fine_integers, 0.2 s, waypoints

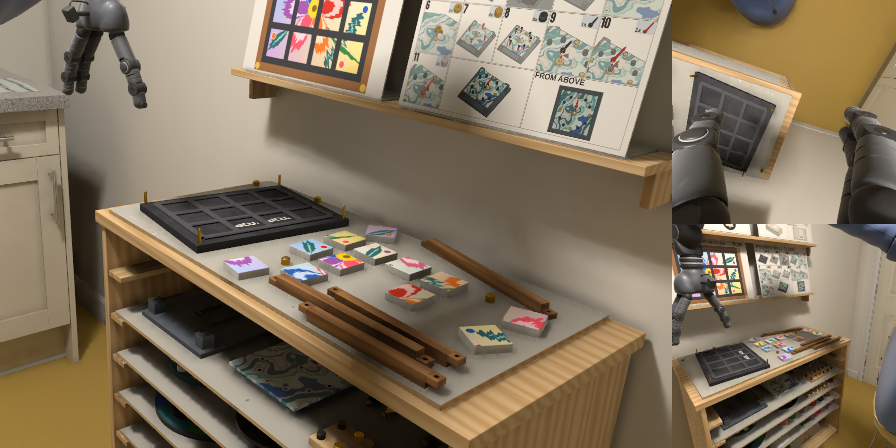R 658 195 257, 1 0 -100, 0 100 0, 152, tips 0 -92 177, 15 90 178, -15 90 178. Base. Camera -254 -901 493, 80 50 -33, 54 -84 7
65835,19485,25719,-16,31356,52,15230,0,-9178,17670,1517,9016,17822,-1517,9016,17822,0,0,0

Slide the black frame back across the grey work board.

66447,19645,25119,5,31428,12,15230,0,-9174,17672,1517,9011,17824,-1517,9011,17824,-583,43,-46
